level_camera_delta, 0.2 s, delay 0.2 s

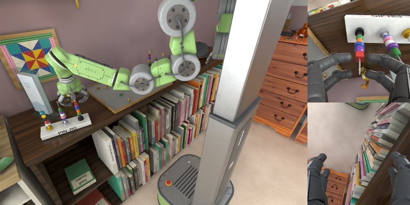R 469 463 1226, 0 100 0, -93 0 37, 126, tips 18 -74 147, 18 74 147, -18 74 147, -18 -74 147. L -391 428 675, -18 93 33, -88 0 -48, 25, tips 18 21 130, 18 -21 131, -18 -20 130, -18 20 130. Base. Camera 549, -2 55 83, 100 3 0

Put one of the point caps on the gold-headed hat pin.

R500500500 L503471507500500500499t500499500i500499500m500500500r500500500 B500500500
